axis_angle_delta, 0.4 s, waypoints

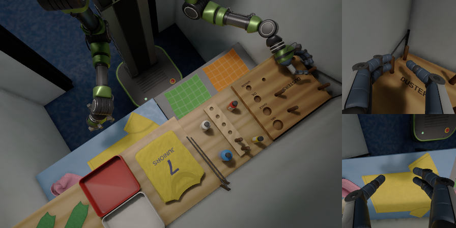R 320 -419 202, 0 0 -100, 0 100 0, 60, tips 0 -39 145, 12 38 146, -12 38 146. L 677 468 434, 81 54 -25, 55 -83 0, 30, tips 0 24 146, 12 -23 146, -12 -23 147. Base. Camera 664 -231 1376, -16 10 -98, 57 82 0

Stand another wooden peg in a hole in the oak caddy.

right position: 0.1 0.0 0.0; gripper: 6.0; thumb: 0.0 0.0 0.0; index: 0.0 0.0 0.0; middle: 0.0 0.0 0.0
left position: 1.7 -15.8 4.2; rotation: -0.03 0.04 -1.00 12.6; gripper: 3.0; thumb: 0.0 0.0 0.0; index: 0.0 0.0 0.0; middle: 0.0 0.0 0.0
base: 0.0 0.0 0.0
